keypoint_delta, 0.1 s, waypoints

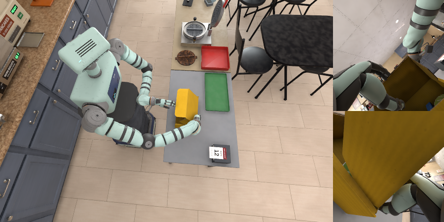R 202 1086 353, 34 94 -3, 18 -4 98, 23, tips 12 21 105, 17 57 105, 4 58 105. L 4 992 436, 80 60 -10, -59 80 8, 60, tips 13 -4 104, 18 -77 105, 4 -75 105. Base. Camera 1171, -3 93 38, 100 3 0

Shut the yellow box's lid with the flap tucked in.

R499501500501501496501501505t500501499i500501500m500501500 L519461498451526505471557503t500501500i500502500m500500500 B500500501
